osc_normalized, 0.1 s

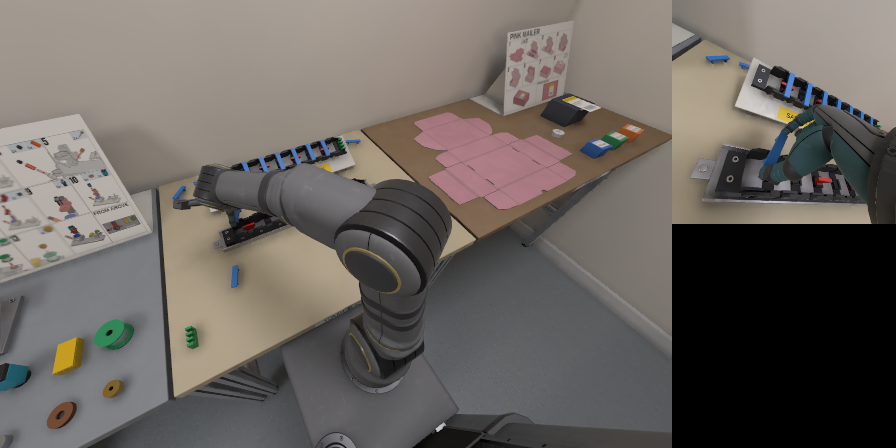R 476 166 920, 8 19 -98, 91 -42 0, 35, tips 13 6 105, 13 70 105, 5 37 54. Base. Head -27 52. Camera 6 124 1375, 55 -29 -78, -46 -89 0

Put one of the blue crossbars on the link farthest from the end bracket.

[-0.023, -0.018, -0.006, 0.005, -0.001, 0.142, 0.51, 0.000, 0.000, 0.000, 0.000, 0.000, 0.000, 0.000, 0.000, 0.000, 0.000, 0.000, 0.000, 0.000, 0.000]
